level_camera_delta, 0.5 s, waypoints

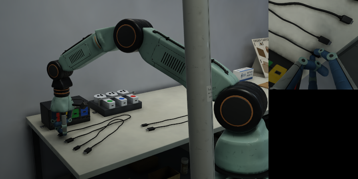R -274 497 1078, 0 100 0, -69 0 -73, 19, tips 0 28 103, 11 4 148, -12 4 148. Base. Camera 525, 0 29 96, 100 -1 0

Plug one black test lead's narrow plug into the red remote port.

R500482500499499500498t500500500i478498488m521498489 B500500500
